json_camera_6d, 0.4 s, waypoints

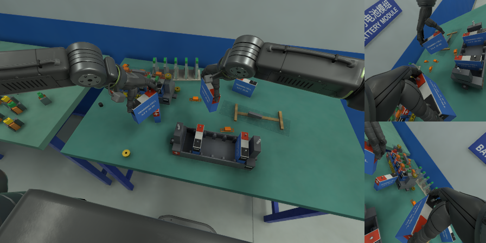R 94 -110 555, 0 57 82, -30 -78 55, 81, tips 13 -11 103, 18 98 99, 4 97 103, -10 90 102, -24 87 86. L -124 -66 524, -1 57 82, -68 60 -42, 81, tips 13 14 102, 19 -95 101, 3 -94 104, -10 -88 102, -23 -86 87. Base. Head 12 55. Camera 1467, 0 -57 -82
{"right": {"position": [0.094, -0.110, 0.555], "rotation": [-0.954, 0.244, -0.175, -0.301, -0.781, 0.547], "gripper": 0.081, "thumb": [0.013, -0.011, 0.103], "index": [0.018, 0.098, 0.099], "middle": [0.004, 0.097, 0.103], "ring": [-0.010, 0.090, 0.102], "little": [-0.024, 0.087, 0.086]}, "left": {"position": [-0.124, -0.066, 0.524], "rotation": [0.735, 0.558, -0.385, -0.678, 0.600, -0.424], "gripper": 0.081, "thumb": [0.013, 0.014, 0.102], "index": [0.019, -0.095, 0.101], "middle": [0.003, -0.094, 0.104], "ring": [-0.010, -0.088, 0.102], "little": [-0.023, -0.086, 0.087]}, "base": [0.000, 0.000, 0.000], "head": [0.210, 0.959]}

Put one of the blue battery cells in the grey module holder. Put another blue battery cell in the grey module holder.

{"right": {"position": [0.172, -0.145, 0.576], "rotation": [-1.000, -0.019, 0.010, 0.021, -0.822, 0.569], "gripper": 0.081, "thumb": [0.011, 0.012, 0.105], "index": [0.018, 0.072, 0.106], "middle": [0.004, 0.079, 0.105], "ring": [-0.010, 0.090, 0.102], "little": [-0.024, 0.087, 0.086]}, "left": {"position": [-0.015, -0.042, 0.508], "rotation": [0.863, 0.414, -0.291, -0.506, 0.710, -0.491], "gripper": 0.081, "thumb": [0.011, -0.008, 0.105], "index": [0.018, -0.067, 0.107], "middle": [0.004, -0.074, 0.107], "ring": [-0.010, -0.088, 0.102], "little": [-0.023, -0.086, 0.087]}, "base": [0.000, 0.000, 0.000], "head": [0.213, 0.959]}
